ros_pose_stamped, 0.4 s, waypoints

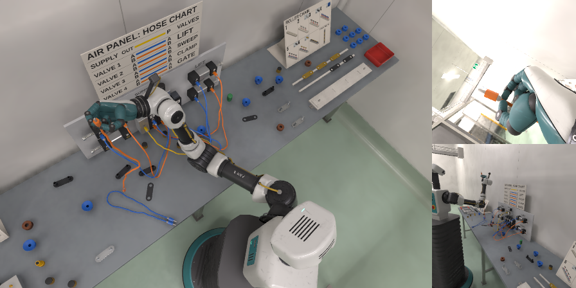R 579 -158 1601, 0 96 29, 99 -4 13, 0, tips 18 36 106, 19 51 108, 7 45 63, -10 43 56, -22 42 51. Base. Camera 276 141 2301, -1 -44 -90, -97 -22 11
pose: {position: {x: 0.5792, y: -0.1580, z: 1.6006}, orientation: {x: -0.391, y: -0.450, z: -0.606, w: 0.526}}
gripper: {position: 0.0000}
thumb: {thumb_x: 0.0184, thumb_y: 0.0360, thumb_z: 0.1057}
index: {index_x: 0.0192, index_y: 0.0512, index_z: 0.1081}
middle: {middle_x: 0.0067, middle_y: 0.0448, middle_z: 0.0626}
ring: {ring_x: -0.0102, ring_y: 0.0434, ring_z: 0.0557}
little: {little_x: -0.0220, little_y: 0.0418, little_z: 0.0508}
base: {forward: 0.0000, left: 0.0000, turn_left: 0.000}

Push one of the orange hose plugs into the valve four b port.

pose: {position: {x: 0.5658, y: -0.1547, z: 1.6169}, orientation: {x: -0.386, y: -0.436, z: -0.610, w: 0.537}}
gripper: {position: 0.0004}
thumb: {thumb_x: 0.0195, thumb_y: 0.0482, thumb_z: 0.0992}
index: {index_x: 0.0221, index_y: 0.0384, index_z: 0.0990}
middle: {middle_x: 0.0067, middle_y: 0.0446, middle_z: 0.0632}
ring: {ring_x: -0.0103, ring_y: 0.0437, ring_z: 0.0555}
little: {little_x: -0.0216, little_y: 0.0418, little_z: 0.0507}
base: {forward: -0.0001, left: -0.0002, turn_left: 0.000}
